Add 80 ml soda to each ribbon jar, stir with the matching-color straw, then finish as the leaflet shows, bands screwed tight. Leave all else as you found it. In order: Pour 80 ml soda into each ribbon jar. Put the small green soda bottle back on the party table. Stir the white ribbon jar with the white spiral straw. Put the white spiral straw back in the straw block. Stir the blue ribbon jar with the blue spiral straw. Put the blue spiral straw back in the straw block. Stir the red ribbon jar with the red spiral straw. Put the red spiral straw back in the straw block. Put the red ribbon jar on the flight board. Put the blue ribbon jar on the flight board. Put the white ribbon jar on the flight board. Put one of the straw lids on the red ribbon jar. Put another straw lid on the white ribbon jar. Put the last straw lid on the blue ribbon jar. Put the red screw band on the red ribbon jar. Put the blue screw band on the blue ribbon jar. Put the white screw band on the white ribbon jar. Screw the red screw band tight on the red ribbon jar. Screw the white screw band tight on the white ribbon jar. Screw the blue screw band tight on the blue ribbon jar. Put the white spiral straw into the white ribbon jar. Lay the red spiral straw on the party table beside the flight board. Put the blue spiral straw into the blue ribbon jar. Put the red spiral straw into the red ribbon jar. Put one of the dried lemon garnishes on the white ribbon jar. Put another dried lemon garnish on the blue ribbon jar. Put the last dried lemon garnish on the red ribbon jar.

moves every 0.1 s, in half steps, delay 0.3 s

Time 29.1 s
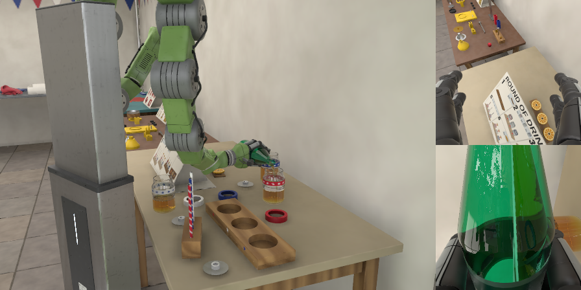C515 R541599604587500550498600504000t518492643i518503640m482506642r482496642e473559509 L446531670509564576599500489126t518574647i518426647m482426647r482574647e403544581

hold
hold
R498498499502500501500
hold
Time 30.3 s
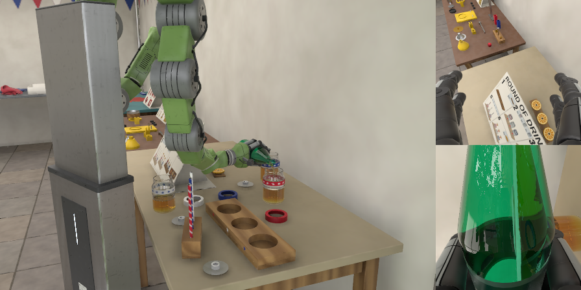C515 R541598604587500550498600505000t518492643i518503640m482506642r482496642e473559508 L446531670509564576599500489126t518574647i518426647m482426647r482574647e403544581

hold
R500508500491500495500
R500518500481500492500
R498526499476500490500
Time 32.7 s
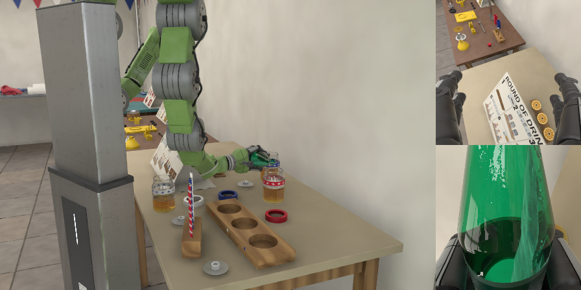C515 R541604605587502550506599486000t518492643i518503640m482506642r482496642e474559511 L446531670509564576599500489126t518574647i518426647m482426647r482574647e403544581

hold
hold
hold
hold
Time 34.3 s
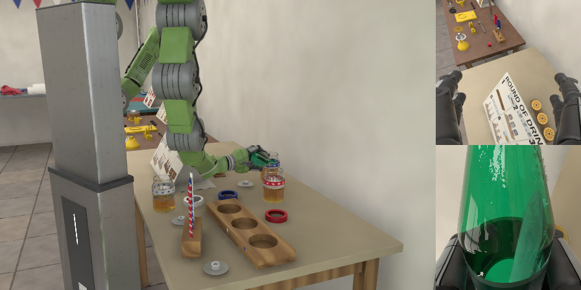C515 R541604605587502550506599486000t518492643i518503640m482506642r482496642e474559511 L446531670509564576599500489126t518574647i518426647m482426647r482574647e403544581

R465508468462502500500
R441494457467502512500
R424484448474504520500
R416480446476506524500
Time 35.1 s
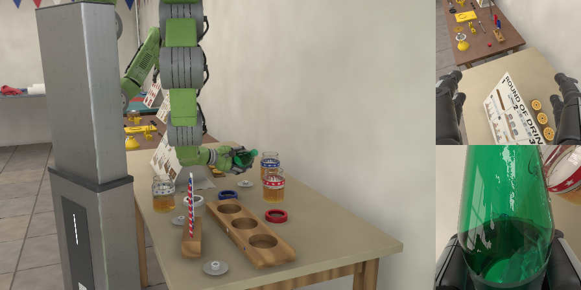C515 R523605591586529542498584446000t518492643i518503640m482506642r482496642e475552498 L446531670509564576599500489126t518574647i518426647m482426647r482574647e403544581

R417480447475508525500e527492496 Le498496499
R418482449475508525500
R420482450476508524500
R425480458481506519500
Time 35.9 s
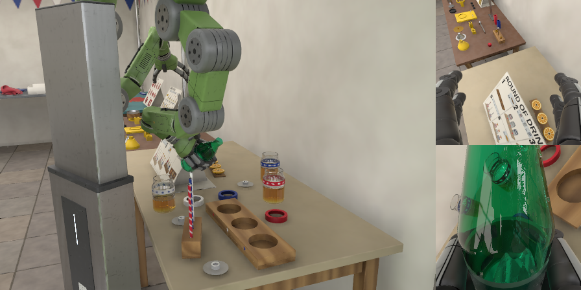C515 R487598568572567520469555423000t518492643i518503640m482506642r482496642e486542494 L446531670509564576599500489126t518574647i518426647m482426647r482574647e403543580

R454480496503496490500
R461480504508492486500
R468480510512490482500
R474480518515488476500
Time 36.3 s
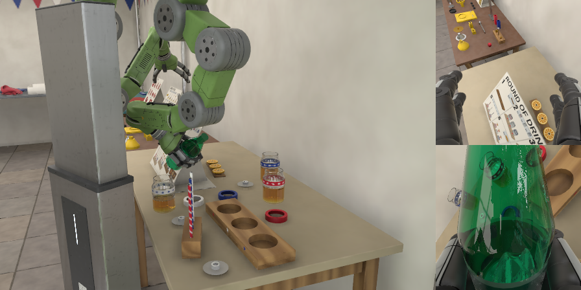C515 R476594565572567519471553420000t518492643i518503640m482506642r482496642e486539500 L446531670509564576599500489126t518574647i518426647m482426647r482574647e403543580

R478480524520486472500
R480482525520486470500
R480482525520484470500
R481482526520484472500
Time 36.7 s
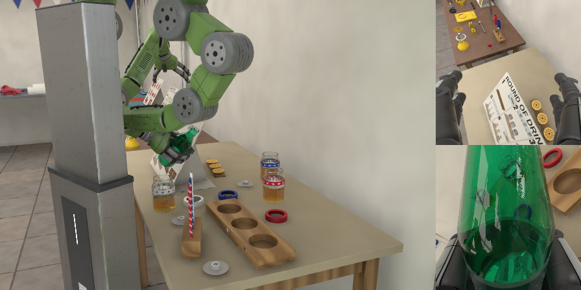C515 R470589568579553531487563424000t518492643i518503640m482506642r482496642e482537506 L446531670509564576599500489126t518574647i518426647m482426647r482574647e403543580

R481486526521486473500
R477498526523488478500
R471512525523492483500
R464528524524496490500
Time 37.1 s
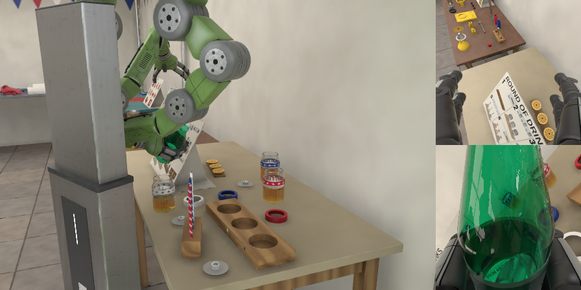C515 R466585575584528546511575434000t518492643i518503640m482506642r482496642e476538511 L446531670509564576599500489126t518574647i518426647m482426647r482574647e403543580

R457544525526500498500
R453560525527502505500
R449572523527504510500
R453568520523506512500
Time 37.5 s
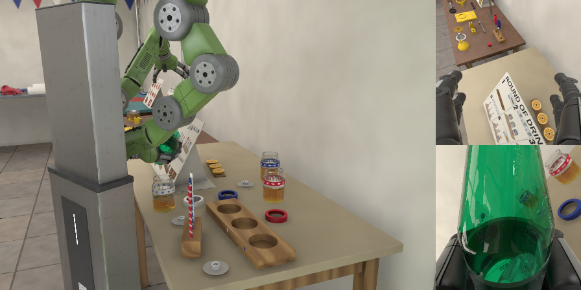C515 R459589581585508553523583449000t518492643i518503640m482506642r482496642e466544516 L446531670509564576599500489126t518574647i518426647m482426647r482574647e403543580

R461556518518504514500
R475540509512502511500
R485526503507502508500
hold
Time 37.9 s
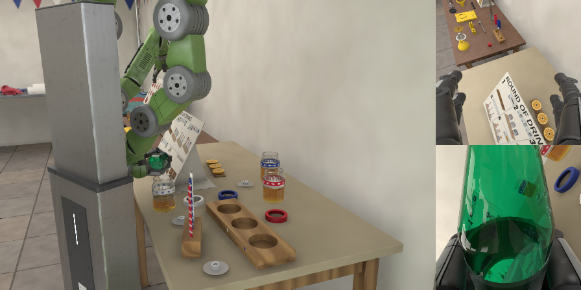C515 R449602586586501550518592466000t518492643i518503640m482506642r482496642e448551526 L446531671509564576599500489126t518574647i518426647m482426647r482574647e403543580

hold
hold
hold
R500496500506500506500
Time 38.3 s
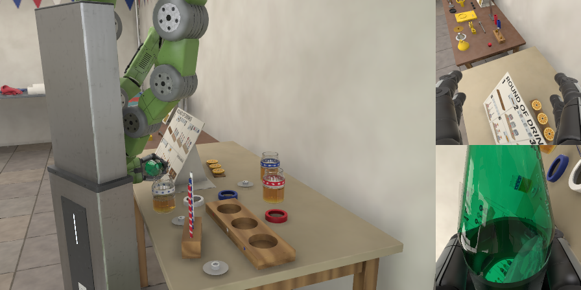C515 R446607588587502549515594470000t518492643i518503640m482506642r482496642e439552530 L446531671509564576599500489126t518574647i518426647m482426647r482574647e403543580

R499492502513500509500
R499488502519500510500
R499484502524500510500
R499486502520500509500
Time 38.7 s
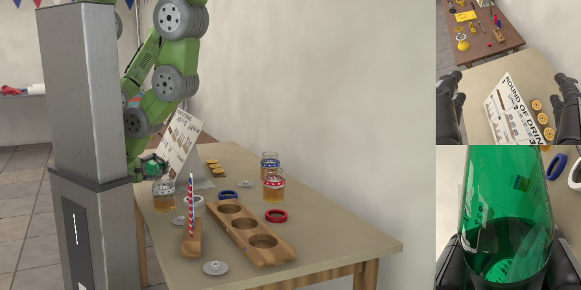C515 R446607588587503549512595473000t518492643i518503640m482506642r482496642e441552530 L446531671509564576599500489126t518574647i518426647m482426647r482574647e403543580

R500492500512500507500
R501496498505500503500
hold
hold
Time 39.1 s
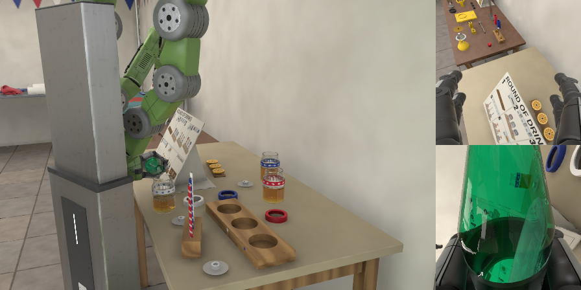C515 R445604588587502550506599487000t518492643i518503640m482506642r482496642e442553529 L446531671509564576599500489126t518574647i518426647m482426647r482574647e403543580

R501490498509500505500
R501480498517500507500
R502476496520500509500
R503476495519500510500
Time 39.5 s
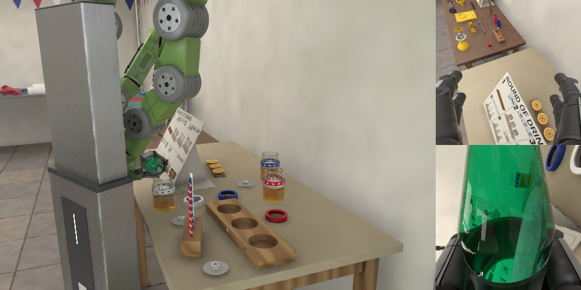C515 R445604588587501550505599489000t518492643i518503640m482506642r482496642e442553529 L446531671509564576599500489126t518574647i518426647m482426647r482574647e403543580

R500478496518500509500
R500482496515500506500
hold
R501496498504500502500
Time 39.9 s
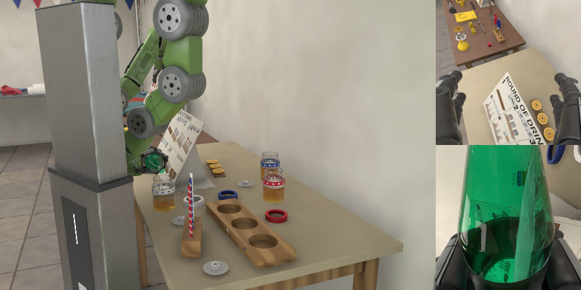C515 R446599588587500550498600503000t518492643i518503640m482506642r482496642e445552527 L446531671509564576599500489126t518574647i518426647m482426647r482574647e403543580

hold
hold
hold
hold
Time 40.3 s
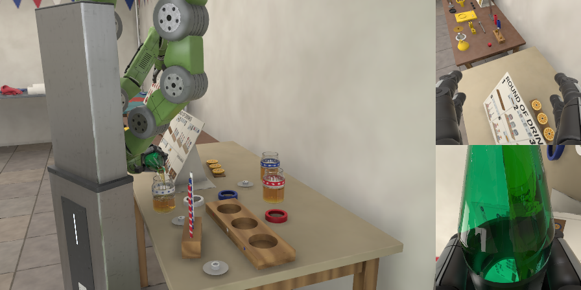C515 R445597588586499550496600509000t518492643i518503640m482506642r482496642e446552527 L446531670509564576599500489126t518574647i518426647m482426647r482574647e403543580

R501498498
hold
hold
R501498498502500501500
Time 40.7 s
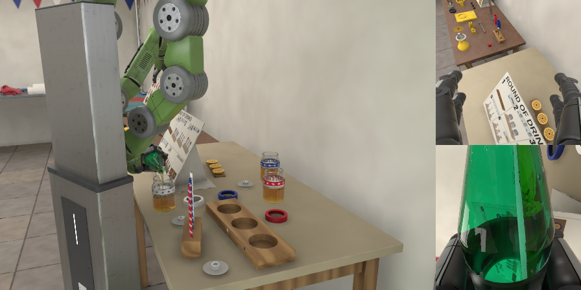C515 R445597588586499550496600509000t518492643i518503640m482506642r482496642e446552527 L446531670509564576599500489126t518574647i518426647m482426647r482574647e403543580

hold
hold
hold
hold
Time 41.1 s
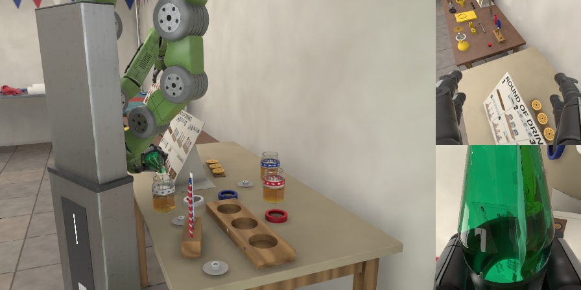C515 R446597588586499550496599509000t518492643i518503640m482506642r482496642e446552527 L446531670509564576599500489126t518574647i518426647m482426647r482574647e403543580

R501498498
hold
R502498496502500501500
hold
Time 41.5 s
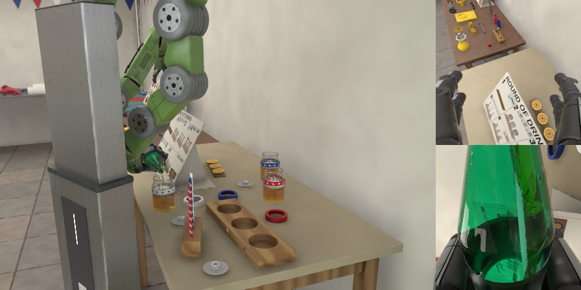C515 R446597588586499550496599509000t518492643i518503640m482506642r482496642e446552527 L446531670509564576599500489126t518574647i518426647m482426647r482574647e403543580

hold
hold
hold
R501498498
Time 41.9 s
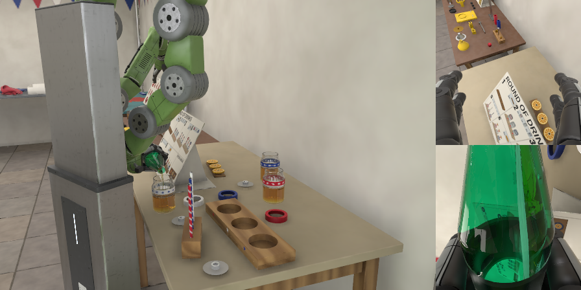C515 R446596588586499550495599510000t518492643i518503640m482506642r482496642e446552526 L446531670509564576599500489126t518574647i518426647m482426647r482574647e403543580

hold
R501498498502500501500
hold
hold
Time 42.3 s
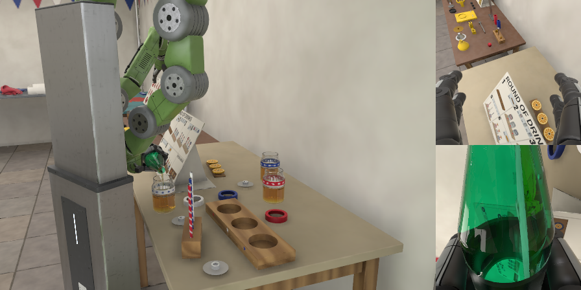C515 R446596588586499550495599510000t518492643i518503640m482506642r482496642e446552526 L446531670509564576599500489126t518574647i518426647m482426647r482574647e403543580

R500508500490500497500
R499520502481500492500
R499528502476500490500
R497530501474500489500
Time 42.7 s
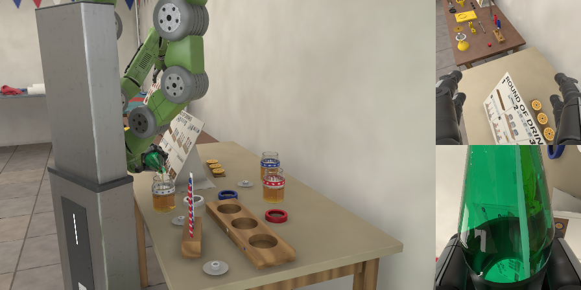C515 R446596588586499550495599510000t518492643i518503640m482506642r482496642e446552526 L446531670509564576599500489126t518574647i518426647m482426647r482574647e403543580

R498518499483500493500
R501506498
hold
hold
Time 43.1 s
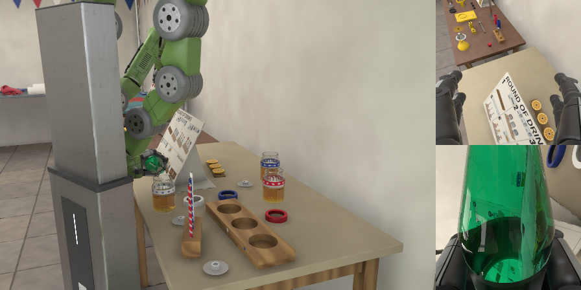C515 R445602588587500550504600493000t518492643i518503640m482506642r482496642e443553528 L446531670509564576599500489126t518574647i518426647m482426647r482574647e403543580

hold
hold
hold
hold
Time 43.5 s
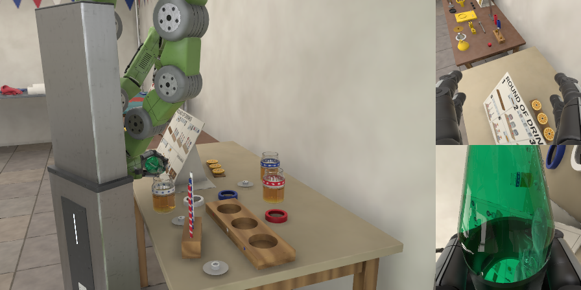C515 R445603588587501550503600492000t518492643i518503640m482506642r482496642e443553528 L446531670509564576599500489126t518574647i518426647m482426647r482574647e403543580

hold
hold
hold
hold
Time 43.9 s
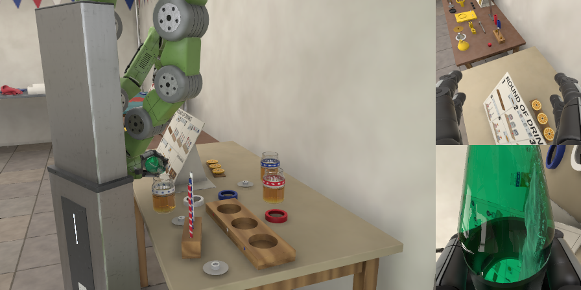C515 R445603588587501550503600492000t518492643i518503640m482506642r482496642e443553528 L446531671509564576599500489126t518574647i518426647m482426647r482574647e403543580

hold
hold
hold
hold
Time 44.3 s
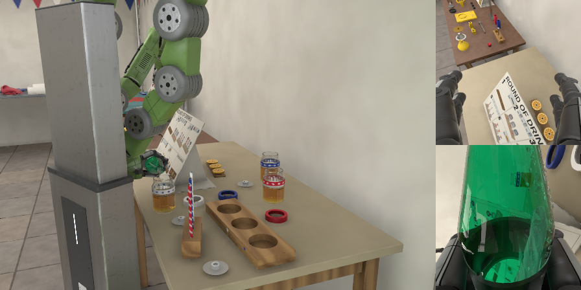C515 R445603588587501550503600492000t518492643i518503640m482506642r482496642e443553528 L446531670509564576599500489126t518574647i518426647m482426647r482574647e403543580

hold
hold
hold
hold
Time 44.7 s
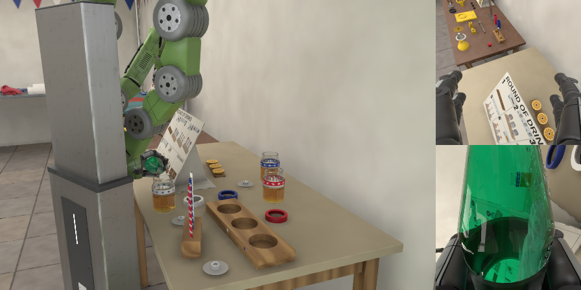C515 R445603588587501550503600492000t518492643i518503640m482506642r482496642e443553528 L446531671509564576599500489126t518574647i518426647m482426647r482574647e403543580

hold
hold
hold
hold
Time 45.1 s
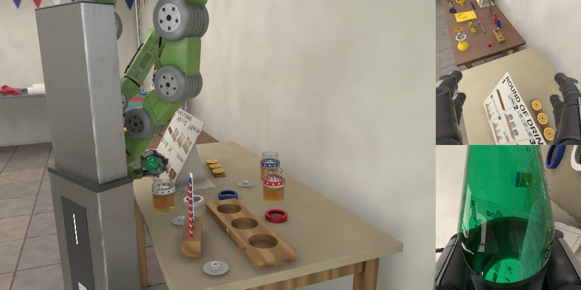C515 R445603588587501550503600492000t518492643i518503640m482506642r482496642e443553528 L446531670509564576599500489126t518574647i518426647m482426647r482574647e403543580

hold
hold
hold
hold
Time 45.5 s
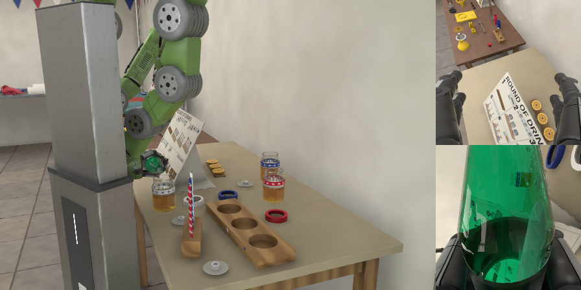C515 R445603588587501550503600492000t518492643i518503640m482506642r482496642e443553528 L446531670509564576599500489126t518574647i518426647m482426647r482574647e403543580

R502510496486500492500
R504518493469498486500
R517508489458494485500
R534490487451488485500
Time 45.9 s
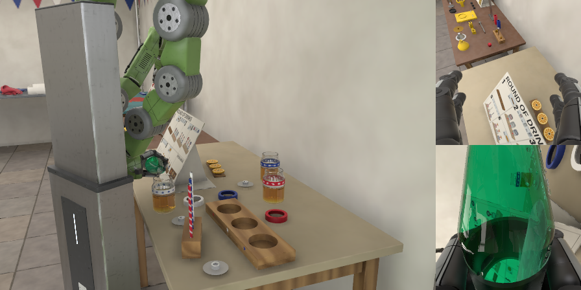C515 R445603588587501550504599491000t518492643i518503640m482506642r482496642e443553528 L446531670509564576599500489126t518574647i518426647m482426647r482574647e403543580

R550472483454482489500
R558456481460480494500e623504434 Le500498500
R562446481462478495500e629496433
R567442481459474496500e624480433 Le503504504
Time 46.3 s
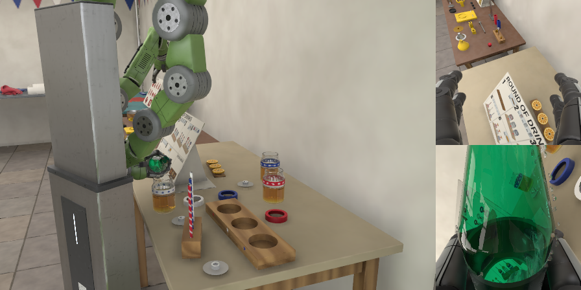C515 R450603587584509554517590460000t518492643i518503640m482506642r482496642e450554524 L445532671509564576599500489126t518574647i518426647m482426647r482574647e403543580

R571446486460474494500e615474432
R574458489464478495500e599472433
R576472493470480493500e579474433
R578486499474482493500e557478431
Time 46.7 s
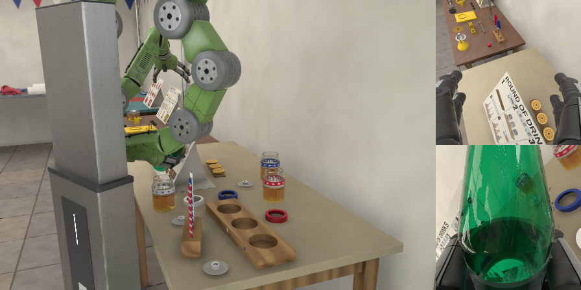C515 R464593583573526563528573438000t518492643i518503640m482506642r482496642e478552509 L446531670509564576599500489126t518574647i518426647m482426647r482574647e403543580

R580504502480484494500
R582518508485488494500
R582530512490490493500
R581542518497490494500
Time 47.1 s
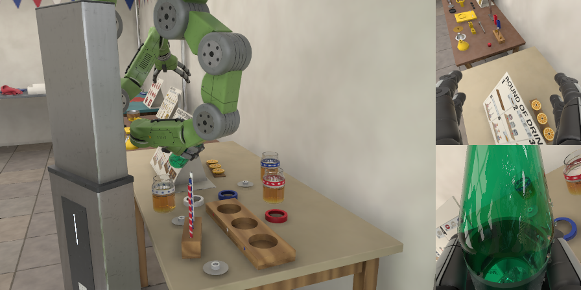C515 R481588583564539566541556428000t518492643i518503640m482506642r482496642e496546494 L446532670509564576599500489126t518574647i518426647m482426647r482574647e403544581

R579546526498490492500
R571544536498490492500
R563538547498490490500
R557532558499488486500
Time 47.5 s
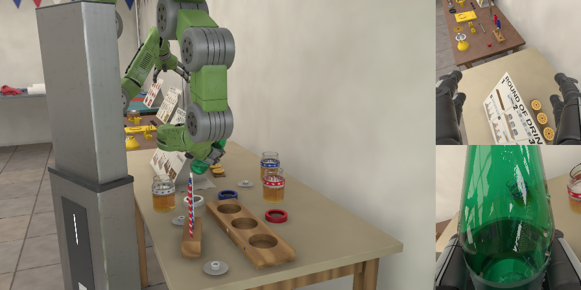C515 R499596586561540568549548428000t518492643i518503640m482506642r482496642e491544478 L446531670509564576599500489126t518574647i518426647m482426647r482574647e403544581

R551524570500488484500
R543518580498488483500
R537512588499486481500
R531508596501486478500
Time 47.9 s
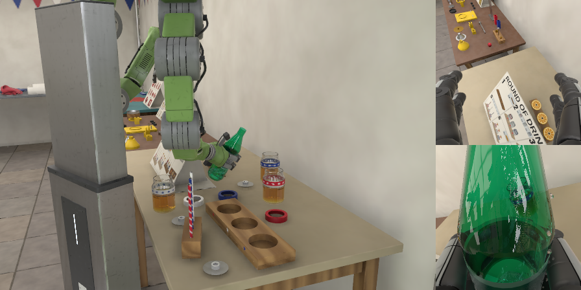C515 R512603597559535572559542431000t518492643i518503640m482506642r482496642e474549480 L446531670509564576599500489126t518574647i518426647m482426647r482574647e403544581

R526504600499486477500
R525504602499484477500
R527504603499484477500
R527502603499486477500
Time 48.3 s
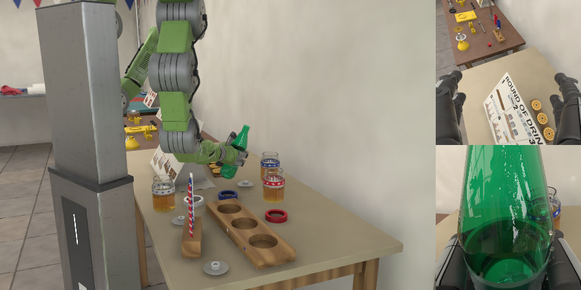C515 R520605617557526578572531438000t518492643i518503640m482506642r482496642e471557496 L446531670509564576599500489126t518574647i518426647m482426647r482574647e403544581

R527502603499486477500
R528502601498486478500
R525502593499486481500
R522502582500488482500
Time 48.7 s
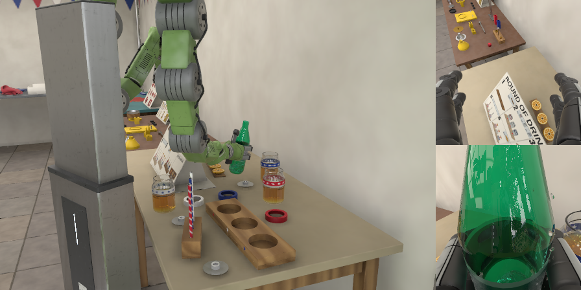C515 R526605639552517584582516446000t518492643i518503640m482506642r482496642e475562516 L446531670509564576599500489126t518574647i518426647m482426647r482574647e403544581

R517500561499490486500
R508496540498492492500
R503498520499496497500
hold
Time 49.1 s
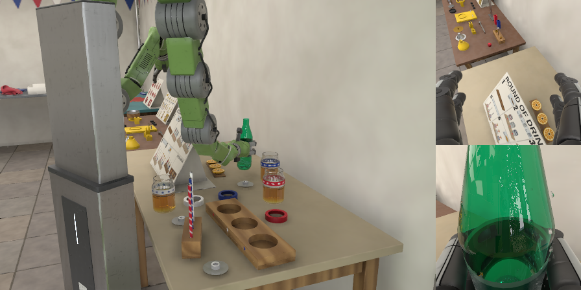C515 R531606658546509588589503454000t518492643i518503640m482506642r482496642e482561537 L446532671509564576599500489126t518574647i518426647m482426647r482574647e403544581

hold
hold
hold
hold
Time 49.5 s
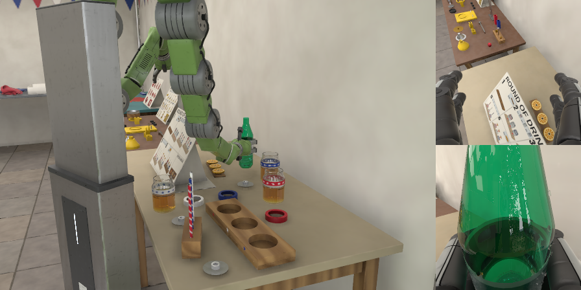C515 R532606663544509590590501456000t518492643i518503640m482506642r482496642e485558545 L446531671509564576599500489126t518574647i518426647m482426647r482574647e403544580

hold
hold
hold
hold
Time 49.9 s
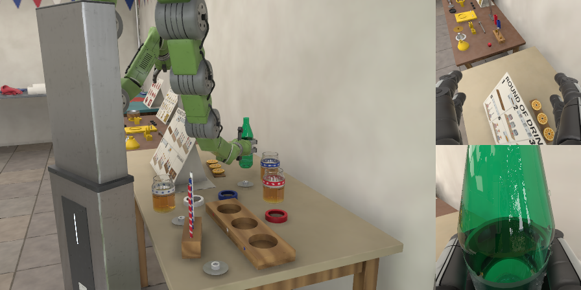C515 R532606663544509590590501456000t518492643i518503640m482506642r482496642e485558545 L446532671509564576599500489126t518574647i518426647m482426647r482574647e403544581

hold
hold
hold
hold
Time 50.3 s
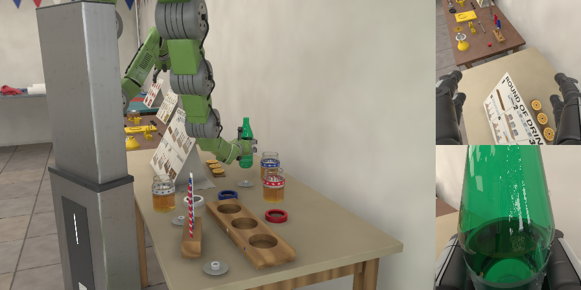C515 R532606663544509590590501456000t518492643i518503640m482506642r482496642e485558545 L446531671509564576599500489126t518574647i518426647m482426647r482574647e403544581

hold
R499502497
R499506497
R501512498498500499500
